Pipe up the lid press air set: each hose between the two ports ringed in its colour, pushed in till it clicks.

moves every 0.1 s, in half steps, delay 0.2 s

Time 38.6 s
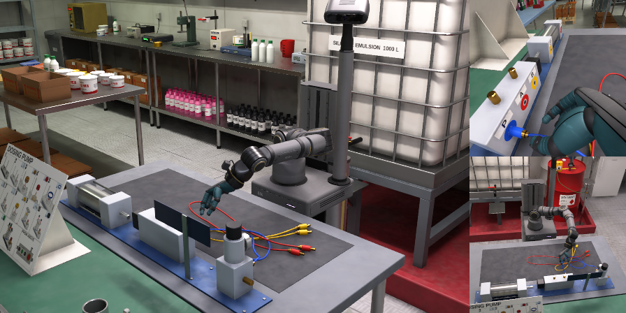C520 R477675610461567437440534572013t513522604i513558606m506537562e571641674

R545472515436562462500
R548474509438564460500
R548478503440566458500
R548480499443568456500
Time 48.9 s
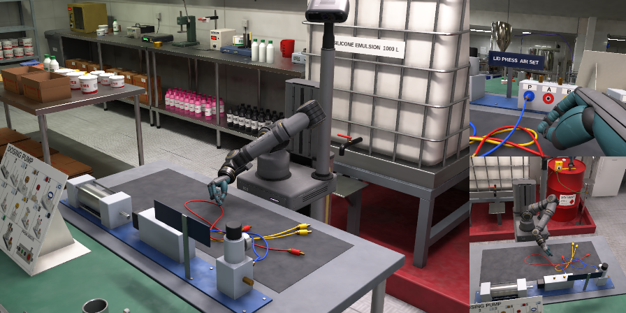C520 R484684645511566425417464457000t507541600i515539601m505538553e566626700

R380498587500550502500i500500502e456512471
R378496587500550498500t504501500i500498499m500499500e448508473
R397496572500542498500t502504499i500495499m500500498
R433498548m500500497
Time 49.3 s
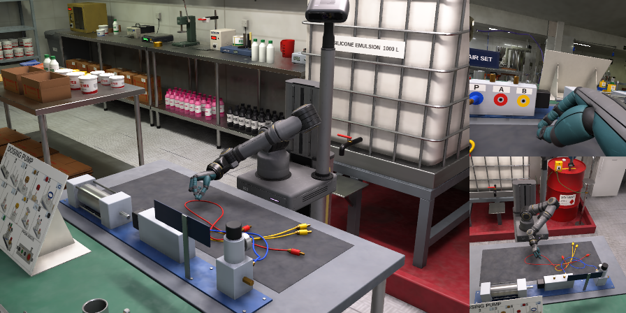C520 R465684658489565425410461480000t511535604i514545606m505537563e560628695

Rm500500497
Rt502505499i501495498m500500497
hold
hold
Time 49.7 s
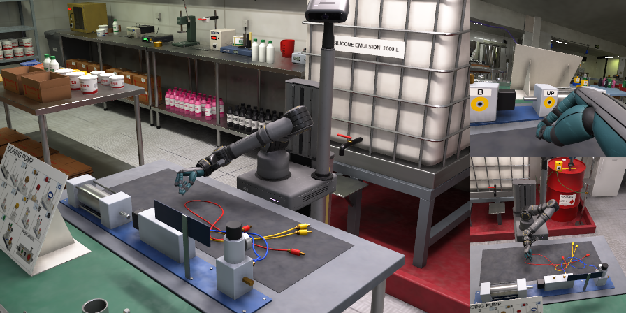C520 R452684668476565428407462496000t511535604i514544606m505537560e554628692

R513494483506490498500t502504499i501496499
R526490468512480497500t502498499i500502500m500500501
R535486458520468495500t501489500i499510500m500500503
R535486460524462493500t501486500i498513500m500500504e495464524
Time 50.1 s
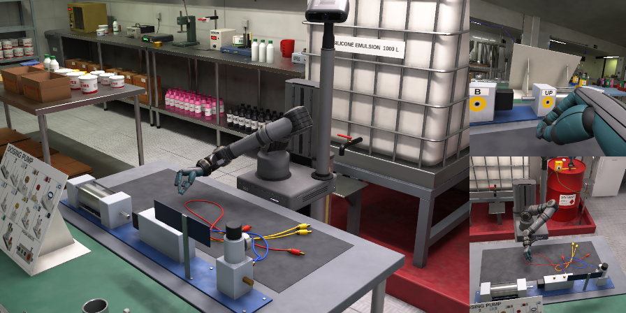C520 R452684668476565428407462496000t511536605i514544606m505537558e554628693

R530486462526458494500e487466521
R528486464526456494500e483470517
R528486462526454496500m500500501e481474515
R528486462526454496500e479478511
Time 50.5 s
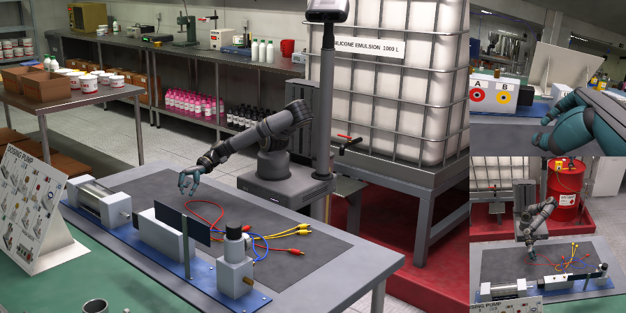C520 R458682661491574433409467475009t512524605i513555606m505537562e554623696

R530488462526454498500e480484507
R530488462526454498500e480490503
R533492460524452499500e478496499
R533492458522452497500e476500495
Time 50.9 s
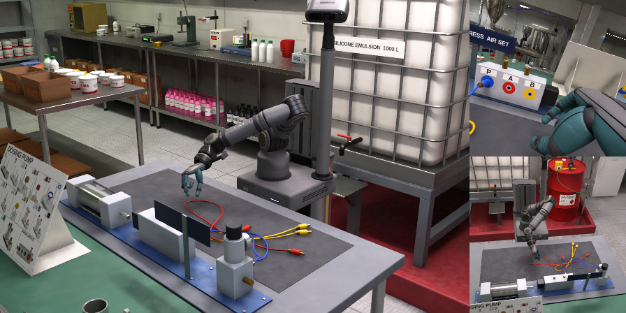C520 R463680655507583444417474450013t512522605i512557606m505537563e551619698

R533494458520450497500e473502490
R535496458518450497500
R535498458516450497500
R535502456514450497500
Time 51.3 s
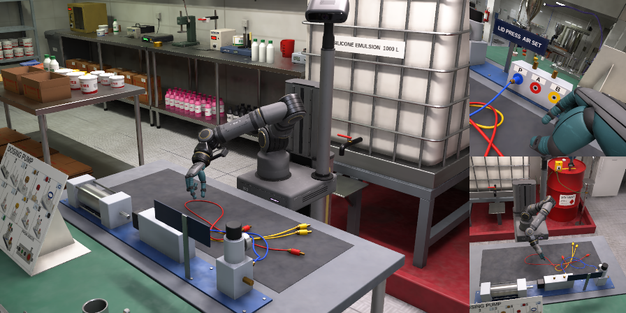C520 R469679649521589459433482428013t512522605i512557606m505537563e548619698

R535504456512450495500
R537506456510448493500
R537508456511448491500
R537508456509448489500e455530477
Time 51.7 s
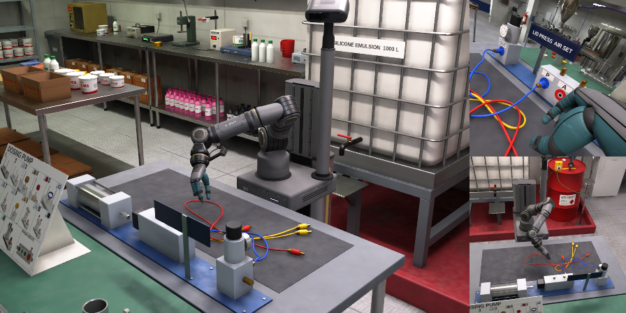C520 R475680643531591474455490411013t512522605i512557606m505537563e543620696

R537510456509450487500
R537514456507450484500
R537516454507450482500
R537516456507452480500
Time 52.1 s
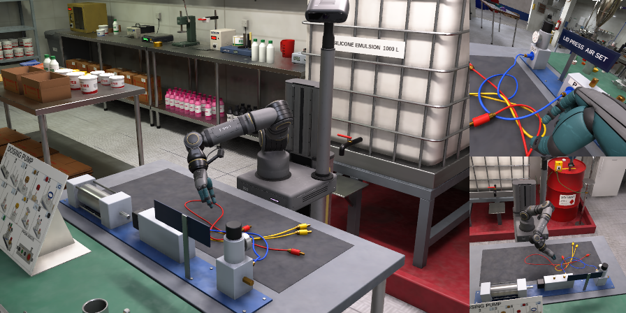C520 R481681636541590489481497402013t512522605i512557606m505537563e536624692

R537516454507452480500
R537516454507454480500
R539518454505462482500
R537518458505470484500
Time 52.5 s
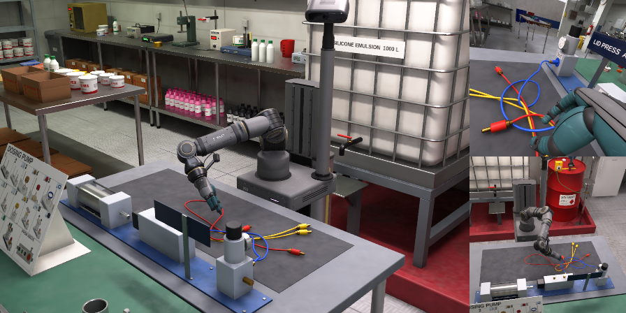C520 R487683630550586505507502400013t512522605i512557606m505537563e527631689

R530512470
hold
hold
hold
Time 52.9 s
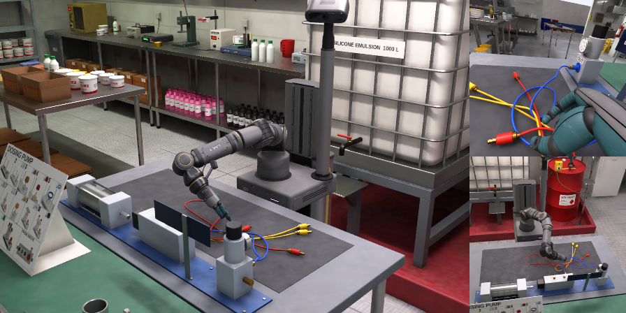C520 R493686623555581518526504403013t512522605i512557606m505537563e519639687

hold
hold
R510506507500492500500
R523514513500482500500
R535522518500472500500
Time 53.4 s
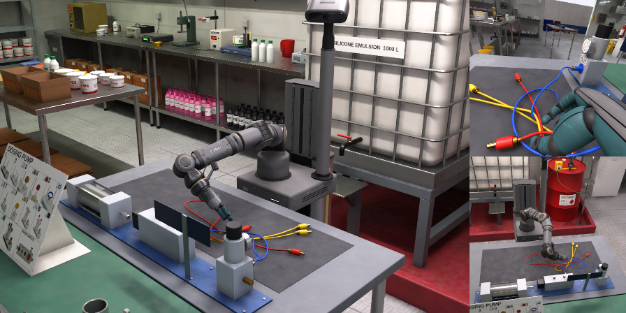C520 R494686622556581518527504404013t512522605i512557606m505537563e519639687

R539526520500468500500
R539526520500466500500
R539528520500466500500
R539528520500464500500
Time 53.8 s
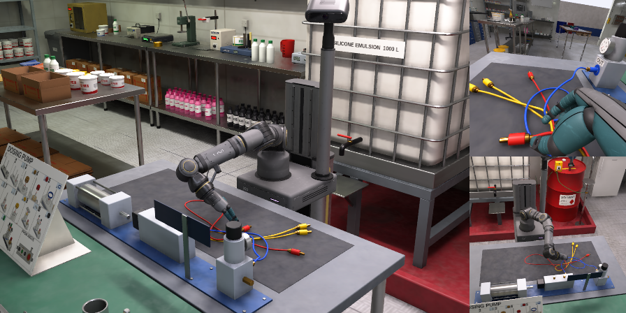C520 R499690625553581526540504408013t512522605i512557606m505537563e520640686

R537532520500466500500
R529534518500474500500
R521538515e508508495
R513532511500492500500
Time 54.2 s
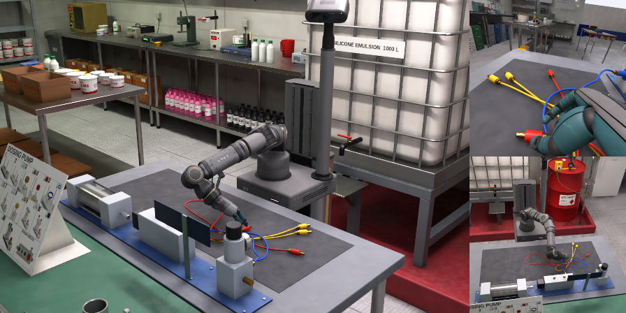C520 R505694628547581535556504417013t512522605i512557606m505537563e522643685

R506526506
R502516502
R498510500
R494504496
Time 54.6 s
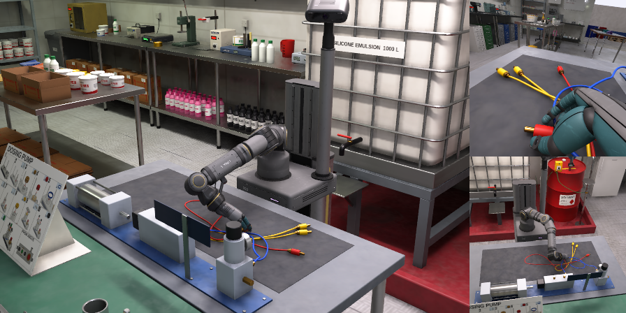C520 R507699630545581537560504420013t512522605i512557606m505537563e523644684

R489502491
R485502487
R483500485
R483500483
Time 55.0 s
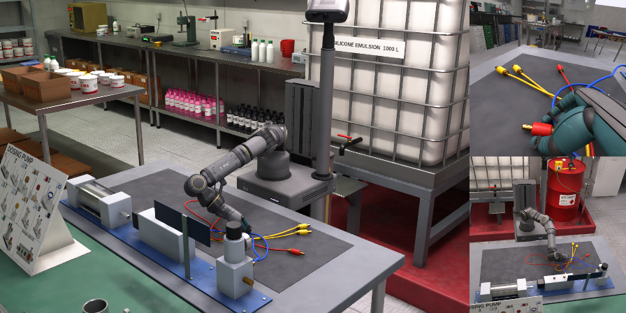C520 R506700629545581537560503420012t512522605i513557606m505537563e522645684

R485502483t501502500i500499500
Ri500499499
R494502496t500502500
hold
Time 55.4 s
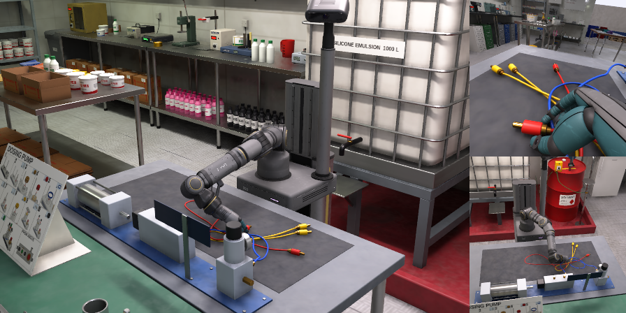C520 R504700626545581538560504420011t513522605i513556606m505537563e518649685

Ri499500500
Rt500505500i500498501
hold
Rt500505500i500497501
Rt500505500i500495500
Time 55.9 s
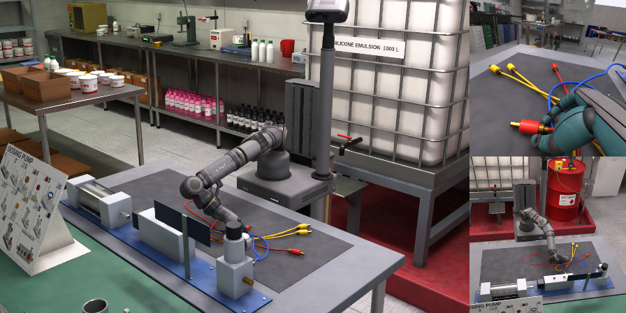C520 R504700626545581537560504420009t513524605i513555605m505537563e517649685

Rt500505500i500494500
Rt500502499i500496499
Rt500507498i501491498m500500499
Rt501511497i502487496m500500497
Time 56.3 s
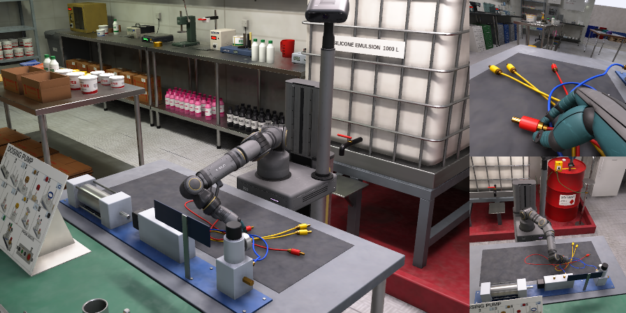C520 R504700626545581537560503420003t513529605i513552606m505537563e516649685

hold
Rm500500497
Rm500500497
hold
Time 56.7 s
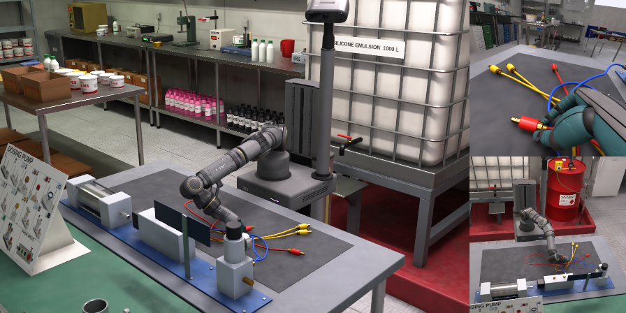C520 R504700626545581537560503420001t513530605i514551606m505537560e516649685

hold
R483486515t501515494i502484494m500500497
R466468526500504500500t502520492i503479491
R445448543496514500500t502518493i503481492
R433436554492526500500t501511496i502487495m500500498
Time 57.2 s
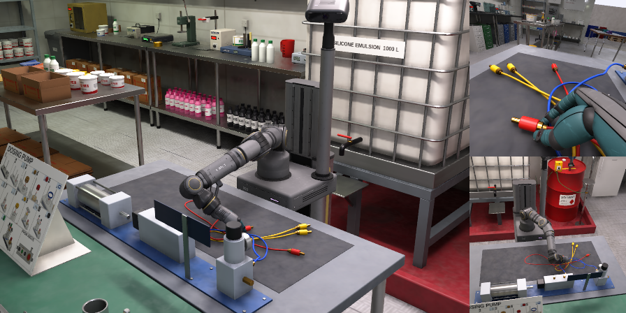C520 R503700627545581537560504420000t513531605i513550606m505537556e516649685

R428440558488538499500t501504499i500496499
R430450558486544501500m500501498
R435464554486548501500t500500502i499500502m500500508
R437474552486550503500t500501501i499499501
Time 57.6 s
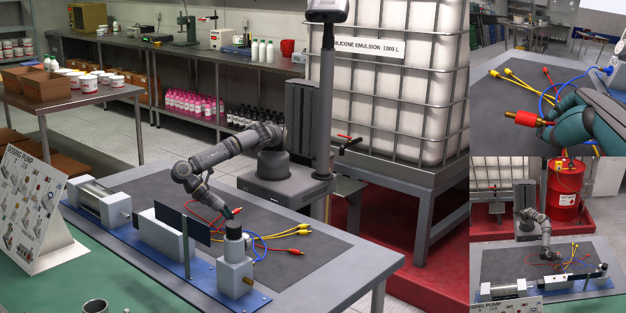C520 R493691634550582527548500412000t512536603i515544604m505537554e517641687

R439480552486550503500t500497500i500496499
R439484552486550505500i501493498
R441488552488550505500t502510497i502491497e513462519
R454492539492536504500t502519494i502487494m500500498
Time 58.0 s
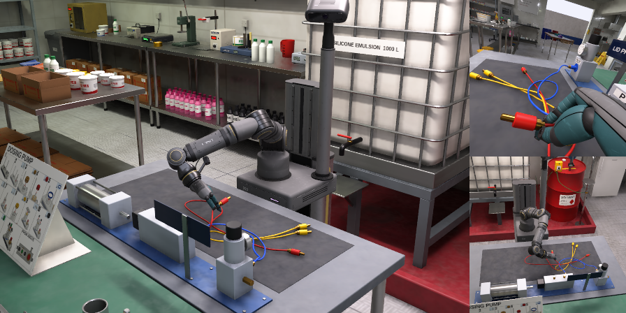C520 R484687641553584507523493403000t512533605i514543605m505537561e519631691

R472496524496522502500t503524491i503483491m500500497
Ri502482491
Rt504518493i501484492m500500497
Rt505511496i501490495
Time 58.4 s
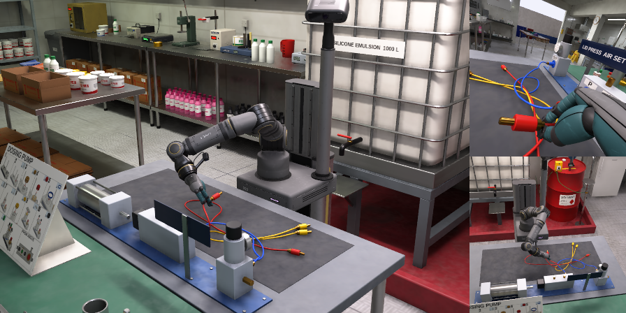C520 R477686646552585493505488401000t509538604i516540605m505537560e521626693

Rt506506498i501494497m500500497
hold
Rm500500498
Ri500495498m500500498
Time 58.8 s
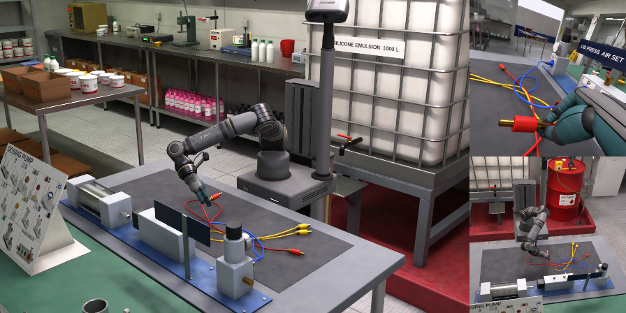C520 R477686646551585492504489401000t508539603i516539604m505537557e521626693

R494500506500502500500m500500498
R481500519498510500500m500500498
R470502534498520498500m500501498
R463502542496534498500
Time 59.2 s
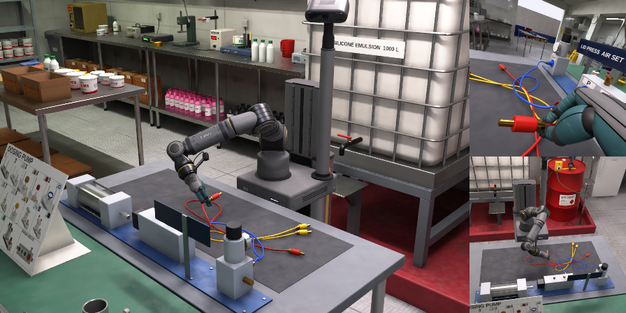C520 R477686647551585492504489401000t508539603i515539604m505537554e521626693

R463502542496542498500
R465502540496548498500
R468500538496550498500
R470502536496552498500e525476512
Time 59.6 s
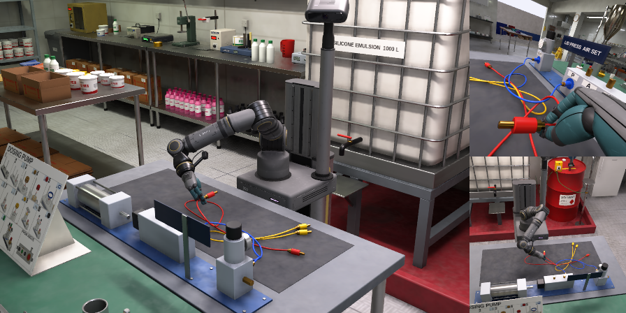C520 R471686652550585482487487402000t508539603i515539604m505538553e521624695

R472502534496552500500e527478512
R472502534496552500500e529478512
R472502534496552502500e529478514
R472500534496552502500e531478514
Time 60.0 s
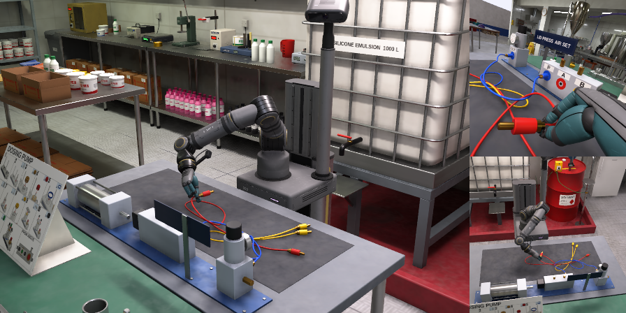C520 R467687657544584467460485409000t508539603i515539604m505538553e524620697

R472500534496550502500e533480514
R472500534498550502500e533482512
R472502534498550502500e535484512
R474502532500552502500e539486510
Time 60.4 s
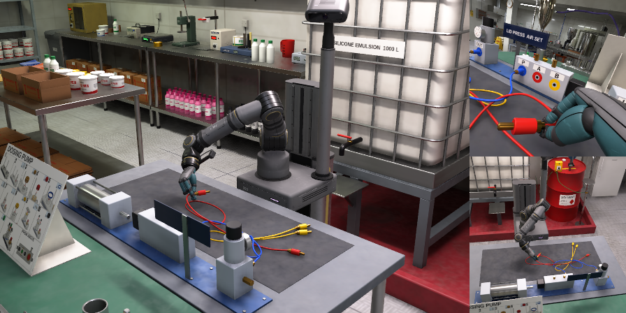C520 R462687662532583454437482424000t508539603i515538604m505538553e529616699

R474502532500552502500
R474502532502552502500
R474502532502552502500
R472502532502552502500e544498505
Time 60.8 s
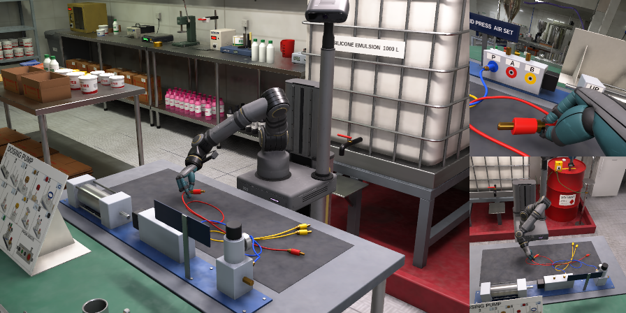C520 R458687666518583447419481444000t508539603i515538604m505538553e534614701

R472500532504552502500e546504501
R472500530504552502500e544508499
R474500530506552500500e542508499
R474500530506552500500e538508500
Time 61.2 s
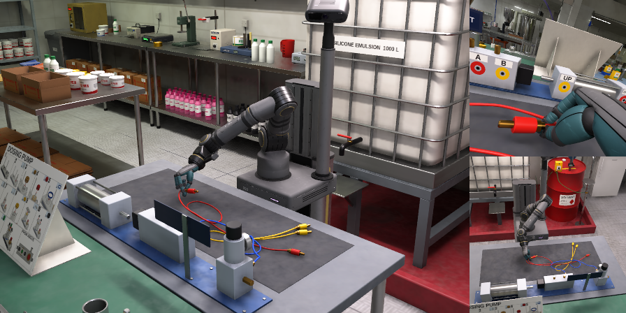C520 R453687671502584446407481468000t508539603i515538604m505538553e541613702

R472502530508550498500e532504502
R472502528508552498500
R470502528508552496500
R472502526508552496500t506506498
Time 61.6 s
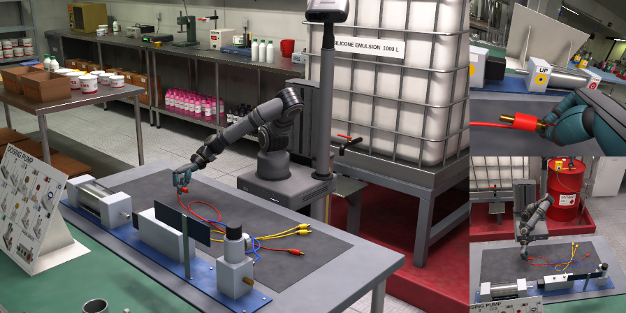C520 R449688676487586450402482494000t508539603i515538604m505538553e547614702

R472500528508550496500t506507498i501494498
R472500526510550495500
R470500528510550495500
R470500528510552493500t505509498i500492497
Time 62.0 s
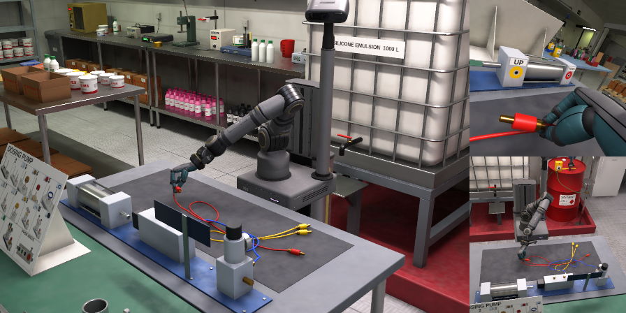C520 R444688680477588459403484520000t508539603i516539604m505538553e547612704

R470500528509552491500t505508499i499493497
R470500528509552489500i500493497
R470500526509550489500
R470502526509550487500t506509498
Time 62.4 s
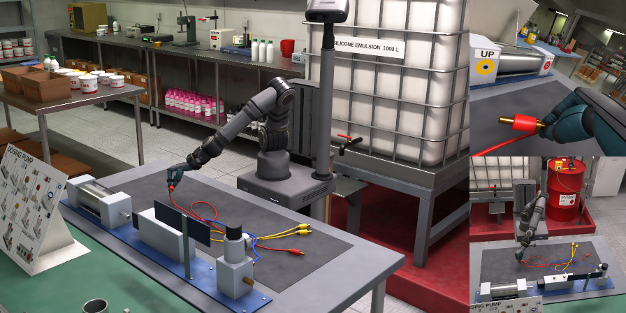C520 R439689685470591470412486545000t507539604i515539604m505538553e539607710

R470504526507550486500t506509497
R472506526505550484500t506511497i501491496
R472506526505550484500
R472508526503550482500
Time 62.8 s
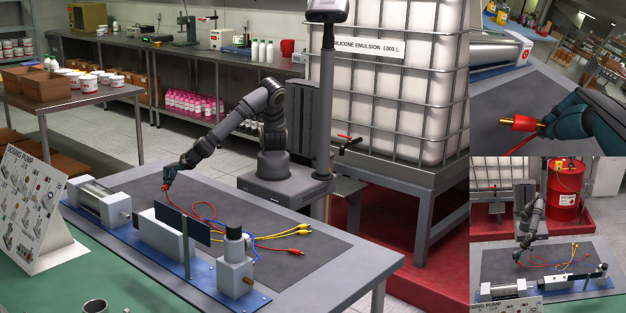C520 R435689689470594482426489566000t508539604i516539604m505538553e531607710

R470510526503550482500i497493497
R470510526501550482500
R470512526501550482500
R470514526499550482500i498490496
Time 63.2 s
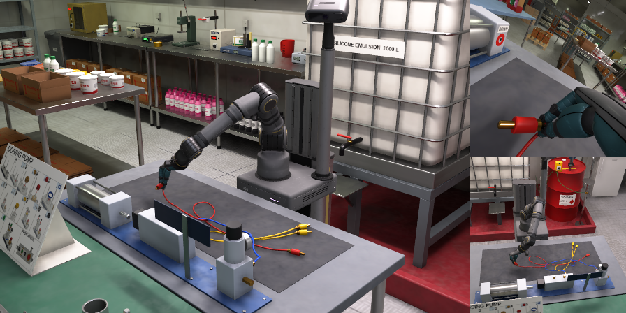C520 R431690694475597492446493584000t509539605i519539604m505539553e524611706

R468520528499548484500
R462530536497544484500t505512496
R459542540497538486500
R459544540
